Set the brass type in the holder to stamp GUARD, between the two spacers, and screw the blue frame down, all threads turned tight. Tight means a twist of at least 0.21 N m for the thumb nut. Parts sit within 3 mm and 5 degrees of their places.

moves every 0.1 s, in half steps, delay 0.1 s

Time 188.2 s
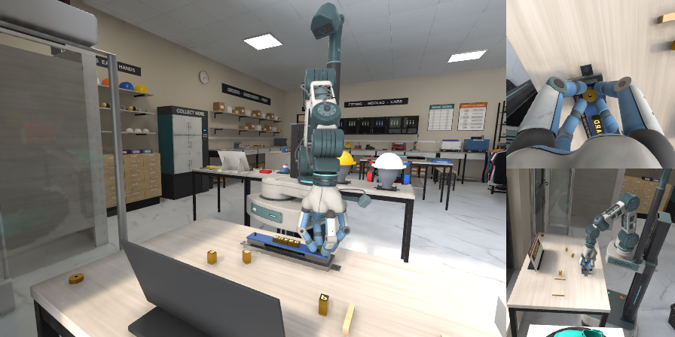C507 R547569396500600501400500497029t500476658i523500657m500524658r476500657e556457450

Rt500498500i502500500
hold
R500500500500490500500
R499500502500476500500i501500500
R499500502500446500500
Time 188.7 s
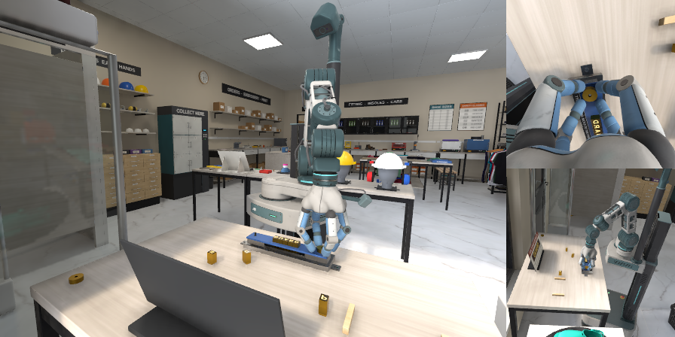C507 R547569396500600501400500492033t500474658i525500657m500526658r474500657e556457450

R499500502500414500500
R500500500500394500500
R500500500498388499500
R500500500498388499500e494500501
R500500500500388500500
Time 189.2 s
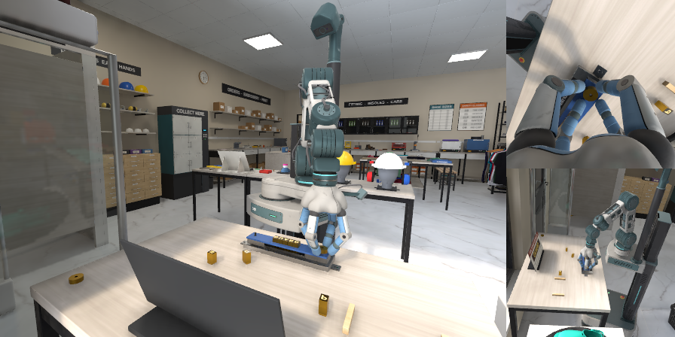C507 R547569396500600500439500421033t500474658i526500657m500526658r474500657e554457450

R502500501500386500500
R500500500500386500500
R497500500500388500500
R500500500500388500500
R500500500500388500500
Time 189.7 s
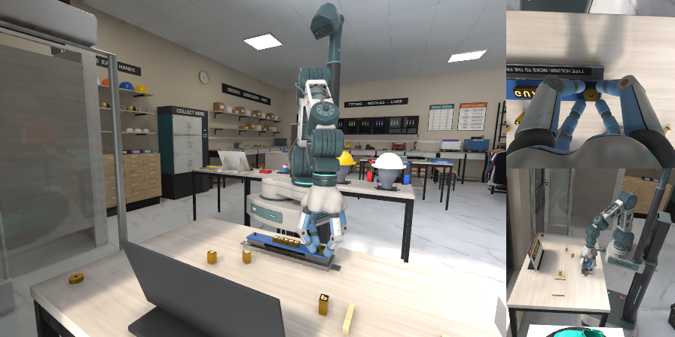C507 R547569396500600500535500406033t500474658i526500657m500526658r474500657e551456450

R500500500500388500500e491498499
R499500502500386500500
R502500501500386500500
R500500500500388500500
R498500499500388500500
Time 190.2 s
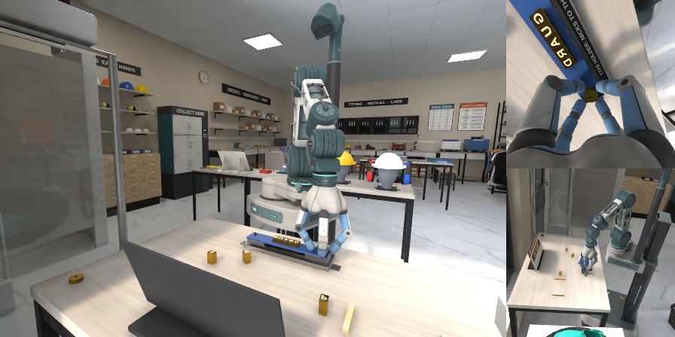C507 R547570396500600501598500482033t500474658i526500657m500526658r474500657e547456449

R500500500500388500500
R500500500500388500500e484500501
R499500502498388499500
R502498501498386499500
R500498500500386500500
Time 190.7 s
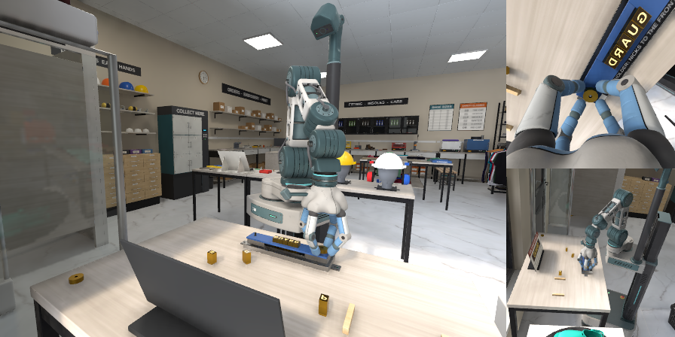C507 R547570396500600501567499574033t500474658i526500657m500526658r474500657e542456449

R500500500500388500500
R500500500500416500500
R499500502498460499500
hold
R500500500500500500500
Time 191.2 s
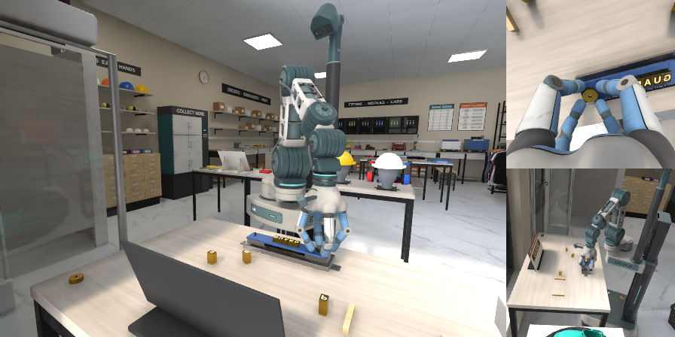C507 R547570396500600500504500600033t500474658i526500657m500526658r474500657e537456449

hold
hold
Rt500505500i495500500m500494500r505500500
hold
Rt500506500i495500500m500494500r505500500
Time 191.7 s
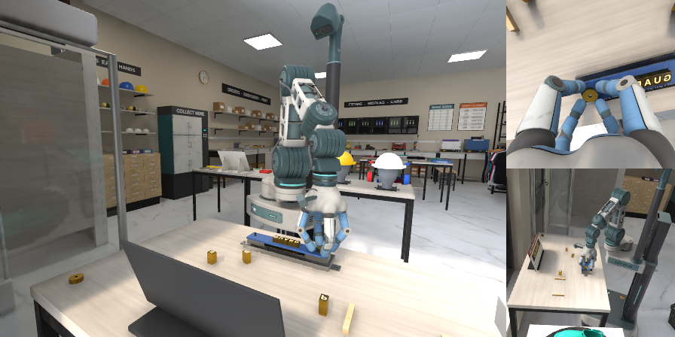C507 R547570396500600500504500600028t500476658i524500657m500524658r476500657e537456449

Rt500506500i495500500m500494500r501500500
Rt500501499i499500499m500498499
Rt500505497i494500497m500492496r507500497
Rt500508495i489500494m500487493r513500494
Ri490500495m500488494r512500495
R500498500500510500500
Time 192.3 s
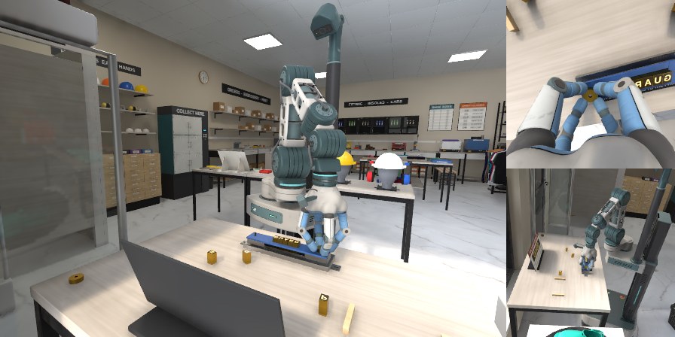C507 R547570396500600500504500600022t500479657i520500657m500520658r479500657e537456449

R500498500500548500500t500507497
R500498500500586500500
R500498500500604500500
R498498499500606500500t500509496i488500495m500486493r513500494e525498503
R498498499500606500500t500510496i487500494m500484492r514500493
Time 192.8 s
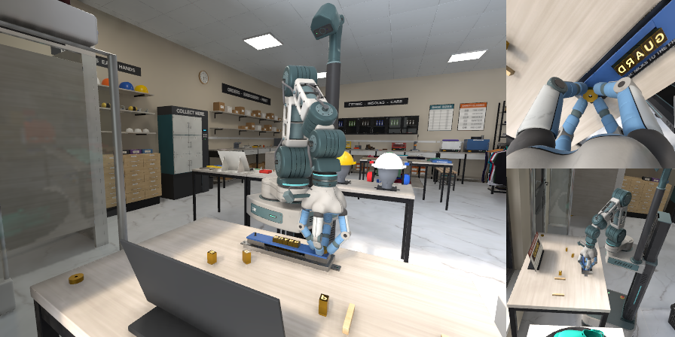C507 R547570396500600500561499580022t500479657i520500657m500520658r479500657e539456449

R498498499500606500500i486500494r515500493
R498498499500606500500
R498498499500608500500
R498498499502608501500i486500493
R498498499502606501500
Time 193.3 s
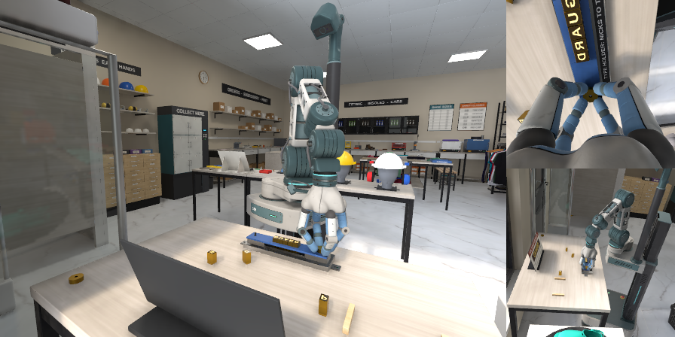C507 R547570396501600500600499495022t500480657i520500657m500520658r479500657e544455449

R497498500500606500500e523502502
R497498500500606500500
R497498500500608500500
R497498500500608500500
R497498500502608501500
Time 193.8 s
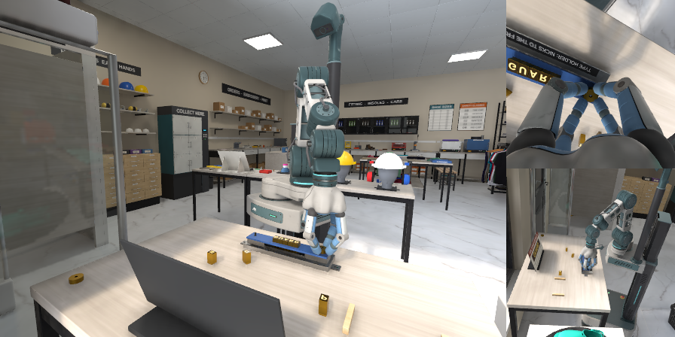C507 R547570396501600500553500415022t500480657i520500657m500520658r479500657e549456450

R497498500502606501500
R497498500500606500500
R497498500500606500500
R497498500500608500500
R497498500500608500500
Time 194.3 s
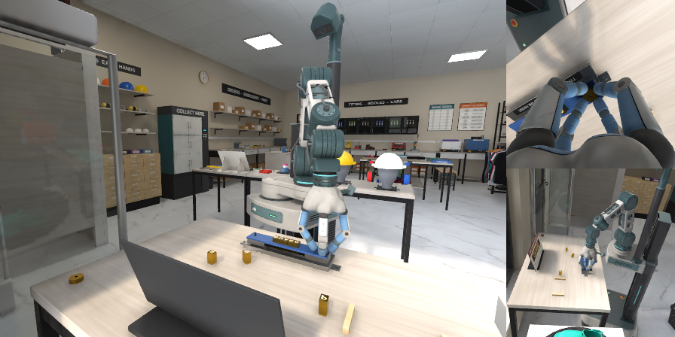C507 R547570396501600500461501408022t500479657i520500657m500520658r479500657e552456450

R497498500500606500500
R497498500500606500500
R497498500502608501500e515506503
R497498500502598501500
R499498502500560500500
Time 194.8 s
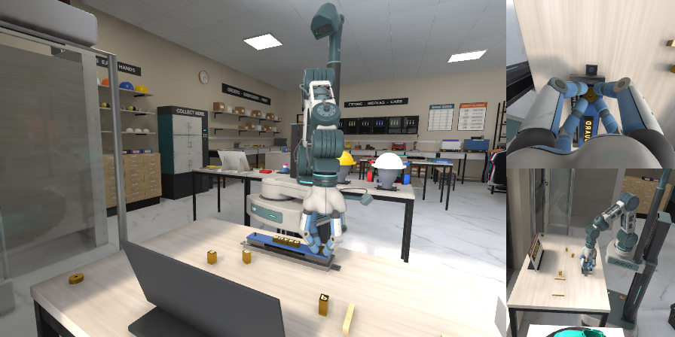C507 R547570396500600501402500480022t500479657i520500657m500520657r479500657e555457450

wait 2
Rr514500494
Rt500505498i493500497m500493497r507500497
Rt500499500i501500500m500501500r499500500
Rt500498500i502500500m500502500r498500500
Rt500496500i504500500m500504500r496500500
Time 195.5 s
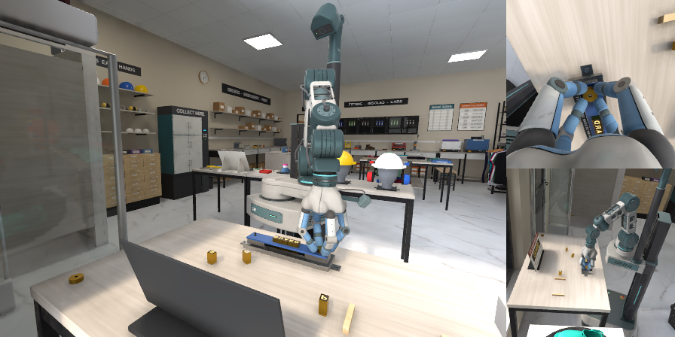C507 R547570396500600500400501497025t500478658i522500657m500521658r478500658e556457450

hold
Ri503500500m500503500
R500500500t500499500m500502500
Rm500502500r499500500
R500500500500492500500
R500500500500476500500
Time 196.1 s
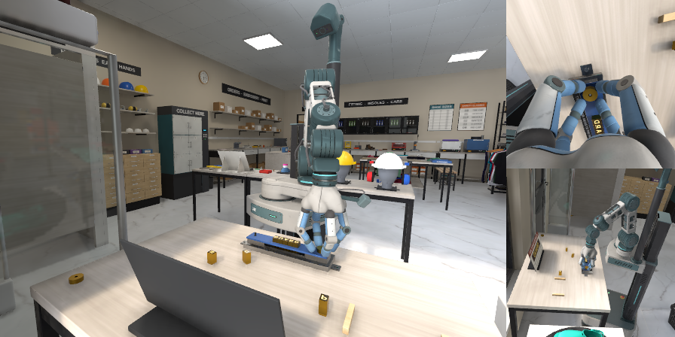C507 R547570396500600500400500497032t500474658i526500657m500526658r474500657e556457450

R499500502500446500500
R499500502500414500500
R500498500500394500500
R500498500500388500500
R500500500500388500500
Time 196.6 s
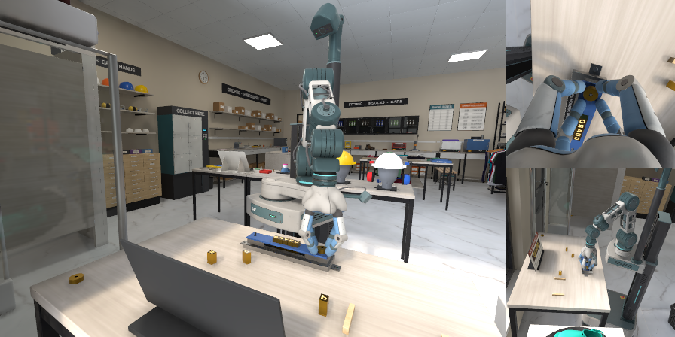C507 R547569396500600501424501435033t500474658i526500657m500526658r474500658e554457450

R500500500500388500500e494498498
R500500500500386500500
R502500501500386500500
R500500500500388500500
R500500500500388500500
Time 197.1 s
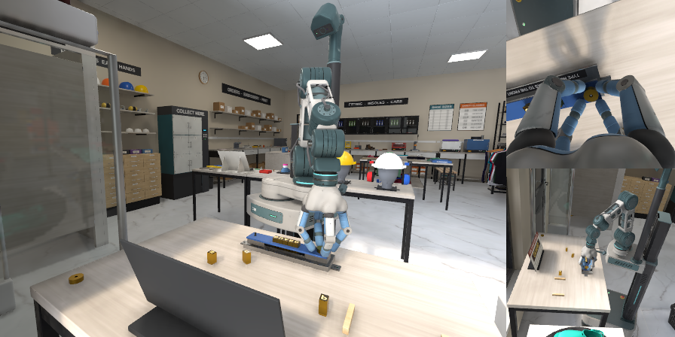C507 R547569396500600500506500400033t500474658i526500657m500526658r474500658e552456450

R500500500500386500500
R500500500500386500500e488498499
R499500502500388500500
R500500500500388500500
R498500499500388500500
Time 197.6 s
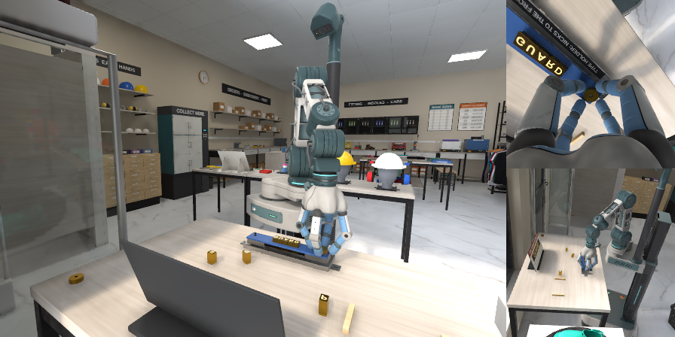C507 R547570396500600500588500453033t500474658i526500657m500526658r474500658e548456450

R500500500500388500500
R502500501500388500500e486500500
R500498500500386500500
R498498499500386500500
R499500502500388500500
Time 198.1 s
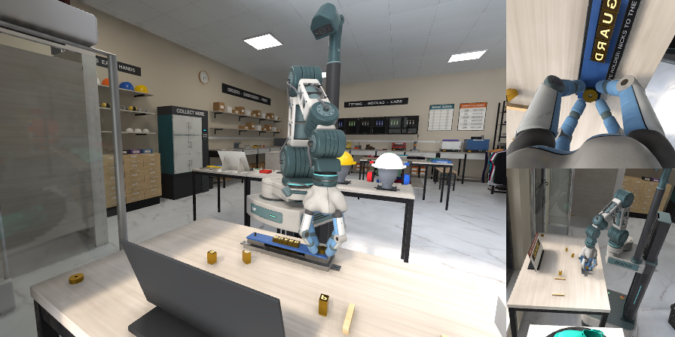C507 R547570396500600500586500551033t500474658i526500657m500526658r474500658e543456449

R499500502500388500500
R500500500500388500500
R500500500500416500500
R500500500501460498500
hold
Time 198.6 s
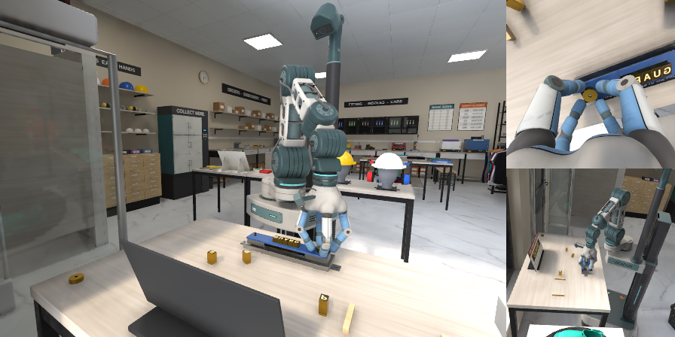C507 R547570396500600500509500600033t500474658i526500657m500526658r474500658e537455448

R500500500498500499500
hold
hold
Rt500506500i495500500m500494500r505500500
hold
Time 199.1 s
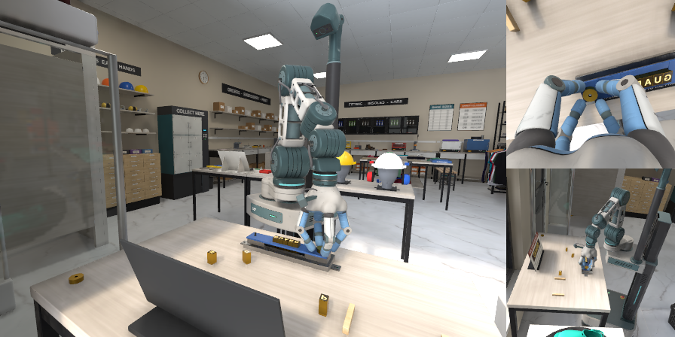C507 R547570396500600500504500600033t500474658i526500657m500526658r474500658e536455449

Rt500506500i495500500m500494500r505500500
Rt500501500i495500500m500494500r505500500
Rt500504498i497500498m500496498r504500498
Rt500508496i491500495m500490495r509500495
Rt500512494i486500492m500485491r515500492
Ri485500493m500484492
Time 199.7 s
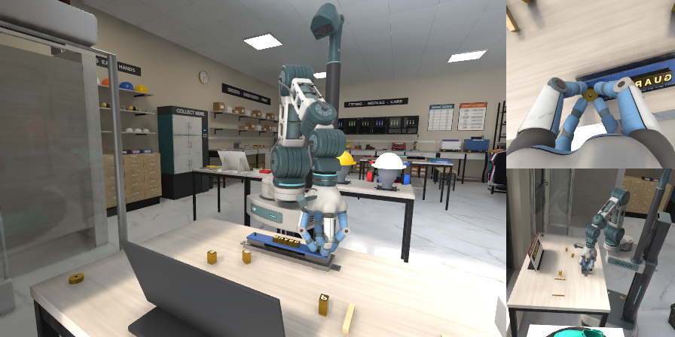C507 R547570396500600500504500600023t500479658i521500657m500521658r479500657e536455449

R499498502500510500500
R499498502500548500500
R499500502502584501500
R499500502502602501500
R499498502500606500500e527500504
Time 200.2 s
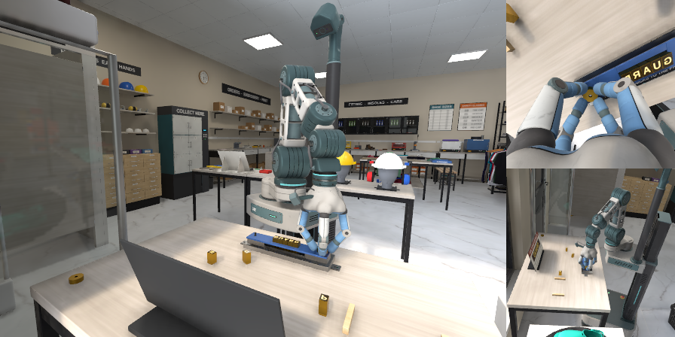C507 R547570396500600500535500594022t500479657i520500657m500520657r479500657e538455449

R499498502500608500500
R499500502500608500500
R499500502500606500500
R499498502500606500500
R499498502500608500500
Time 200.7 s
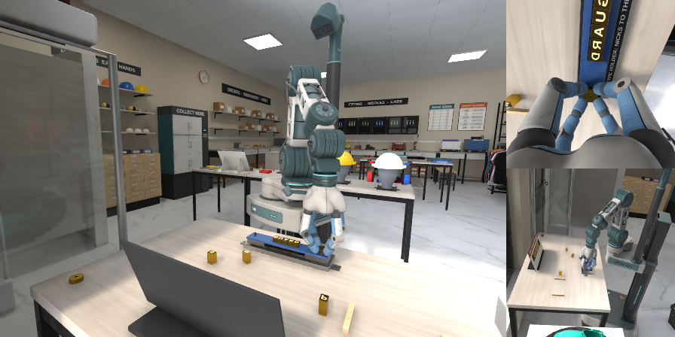C507 R547570396500600500597500524022t500480657i520500657m500520657r479500657e543455449

R499498502502608501500
R497498500502606501500e523502499
R497500500500606500500
R499498502500608500500
R497498500500608500500
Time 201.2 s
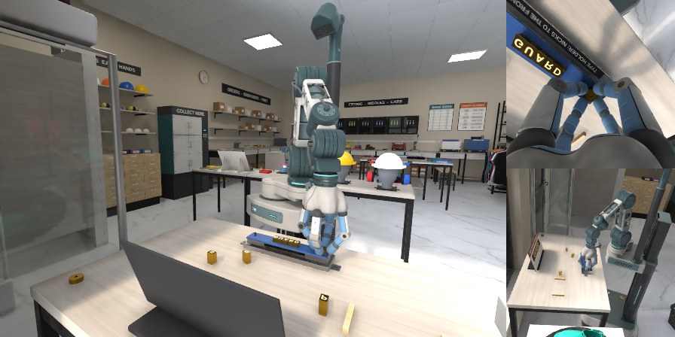C507 R547570396500600500575500434022t500480657i520500657m500521658r479500657e548456450

R497498500500606500500
R497498500500606500500
R497498500500606500500
R497498500500608500500
R499498502500608500500
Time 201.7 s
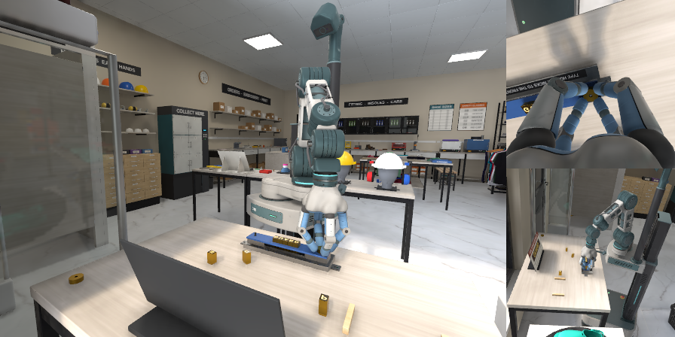C507 R547570396500600500488500401022t500480657i520500657m500521658r480500657e551456450

R499498502500608500500
R497498500500606500500e516504502
R497498500500606500500
R499498502500606500500
R497498500500598500500
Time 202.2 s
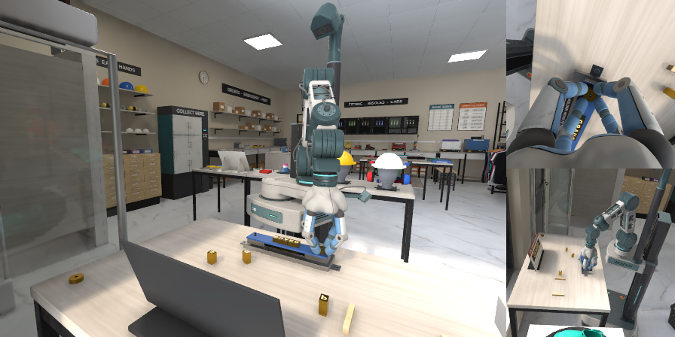C507 R547570396500600500407500462022t500480657i520500657m500520658r480500657e555457450

R499498502500560500500
R499498502500522500500
hold
hold
Rt500507497i490500495m500489494r510500495
